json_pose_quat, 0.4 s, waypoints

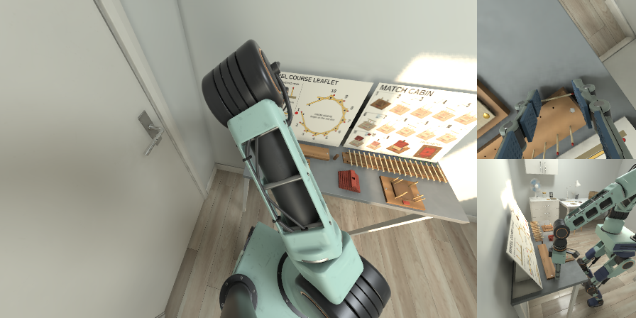R 462 279 35, 1 -1 -100, 14 99 -1, 48. Camera -19 168 649, 48 26 -84, 47 -88 0
{"arm": {"position": [0.462, 0.279, 0.035], "rotation": [0.004, 0.072, 0.997, -0.003], "gripper": 0.048}}

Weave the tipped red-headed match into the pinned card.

{"arm": {"position": [0.462, 0.279, 0.039], "rotation": [0.004, 0.070, 0.998, -0.003], "gripper": 0.042}}
